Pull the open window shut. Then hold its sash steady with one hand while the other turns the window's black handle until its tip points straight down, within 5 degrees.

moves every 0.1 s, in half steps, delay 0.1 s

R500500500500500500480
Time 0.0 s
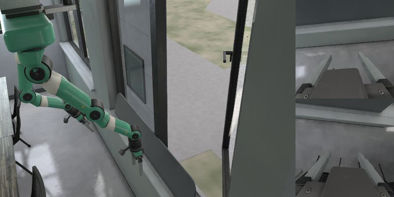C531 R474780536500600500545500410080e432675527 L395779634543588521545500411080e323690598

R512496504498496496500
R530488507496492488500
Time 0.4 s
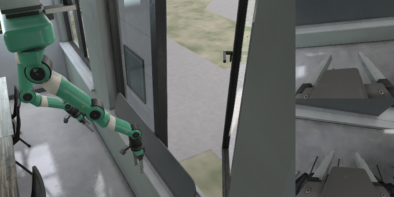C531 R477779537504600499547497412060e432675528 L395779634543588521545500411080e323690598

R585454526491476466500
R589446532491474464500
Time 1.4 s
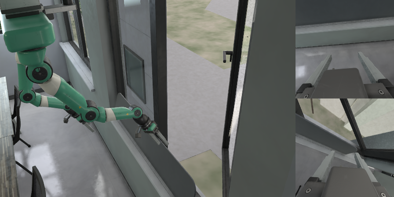C531 R512749554557582497563455437060e423680533 L395779634543588521545500411080e323690598

R551396553489476462500
R547392553489476462500
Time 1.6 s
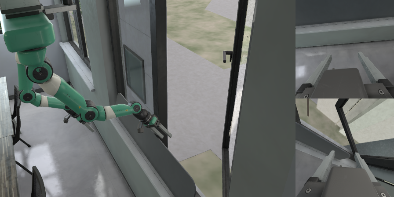C531 R517740558566575500562446443060e422681534 L395779634543588521545500411080e323690598

R539388555489476462500
R533384553489476462500
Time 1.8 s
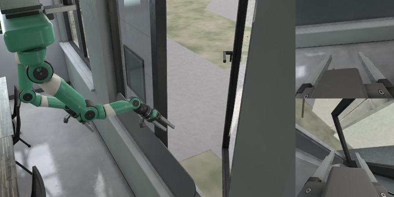C531 R521730563574567502559437450060e421681535 L395779634543588521545500411080e323690598

R529382555489476460500
R525380554487478460500
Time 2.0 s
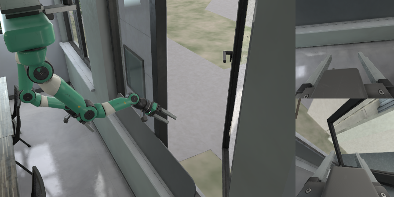C531 R524720568581558506555429456060e420681536 L395779634543588521545500411080e323690598

R519378554487478460500
R513376552485480462500
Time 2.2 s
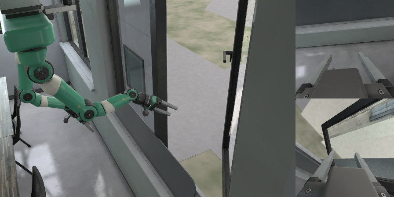C531 R526709573587548510548421463060e419681537 L395779634543588521545500411080e323690598

R507376552485480462500
R505376550483480462500
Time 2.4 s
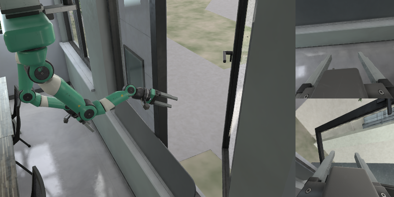C531 R527698577591539514541414469060e419681538 L395779634543588521545500411080e323690598

R501376550483482460500
R497376548481484460500
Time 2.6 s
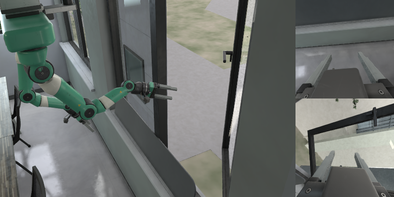C531 R527687582594529518532408476060e419681539 L395779634543588521545500411080e323690598

R493376546481484460500
R489378544481484462500
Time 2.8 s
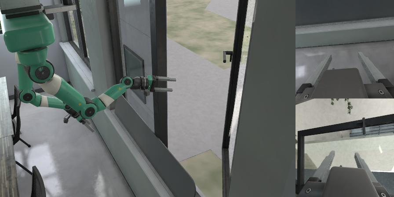C531 R527676586596518521522404483060e419680540 L395779634543588521545500411080e323690598

R489390538481488464500
R487408532483490470500
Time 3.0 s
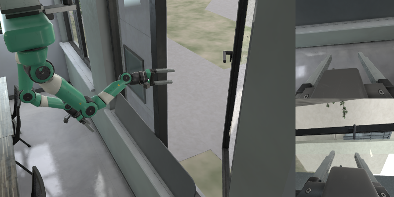C531 R526665590596509525511401490060e419680542 L395779634543588521545500411080e323690598

R490438522490494478500
R494468510
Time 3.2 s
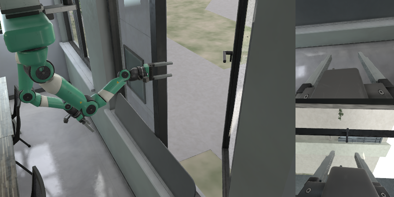C531 R525657593596501527503400495060e420679543 L395779634543588521545500411080e323690598

hold
R500498500
